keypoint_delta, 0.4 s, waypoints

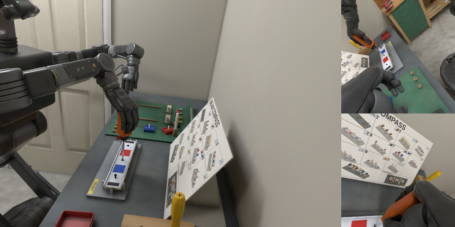R -114 407 725, 2 100 -1, 84 -2 -54, 34, tips 25 23 124, 18 73 125, 4 70 125, -12 67 119, -28 68 109. L -177 431 1096, 0 100 -1, 6 1 100, 25, tips 15 -26 125, 24 -67 125, 6 -67 125, -10 -40 66, -21 -39 59. Base. Camera 593, 5 43 90, 99 -11 0

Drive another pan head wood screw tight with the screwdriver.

R500508500511500495488501510t499541482i501473492m501488496r500497499l500500500 L500500500500500496501500505t500499499m500500500r500500500l500500500 B500500500
